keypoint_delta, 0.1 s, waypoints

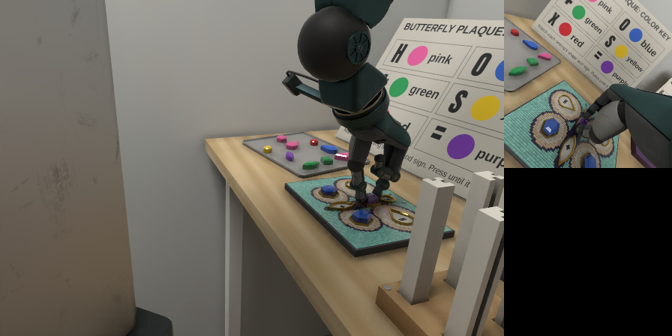R 177 232 505, -3 100 7, 90 0 43, 5, tips 15 33 124, 15 62 125, 6 44 63. Base. Camera 262, 1 37 93, 100 -3 0

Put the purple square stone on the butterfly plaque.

R500501500495500497504500502t500496500i500503500m500500500 B500500500
